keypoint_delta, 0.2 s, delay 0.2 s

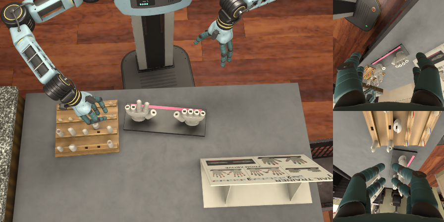R -247 1258 465, 49 86 -12, 1 13 99, 13, tips 19 -15 131, 19 15 131, -19 14 131, -19 -15 131. L 167 1169 686, -19 96 -18, 71 0 -71, 112, tips 19 66 131, 19 -66 131, -19 -66 131, -19 66 131. Base. Camera 1445, 0 93 36, 100 0 0

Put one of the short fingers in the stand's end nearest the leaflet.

R432549477508497503501499512t500500499i500501500m500501500r500500500 L500500500 B500500500
